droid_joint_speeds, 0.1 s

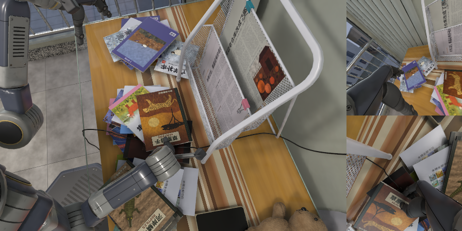R joints 83 6 -52 104 28 -99 116, 416 -297 72, 67 57 -48, -38 -29 -88, 0, tips 15 45 122, 24 58 125, 6 59 124, -10 40 61, -21 40 55. L joints -62 72 41 88 -59 -98 -4, 519 -22 367, 0 0 -100, -100 0 0, 96, tips 15 12 123, 21 -106 124, 4 -106 125, -13 -107 122, -28 -104 102. Torso joints 562. Camera 216 -481 851, 34 25 -91, 52 -85 -4

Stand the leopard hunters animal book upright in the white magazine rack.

[0.00, 0.00, 0.00, 0.00, 0.00, 0.00, 0.00, 1.00, 0.000, 0.000, 0.000, 0.000, 0.000, 0.000, 0.000, 0.000, 0.000, 0.000, 0.000, 0.000, 0.000, 0.000, 0.000, 0.00, 0.00, 0.00, 0.00, 0.00, 0.00, 0.00, 0.00, 0.000, 0.000, 0.000, 0.000, 0.000, 0.000, 0.000, 0.000, 0.000, 0.000, 0.000, 0.000, 0.000, 0.000, 0.000, 0.000]
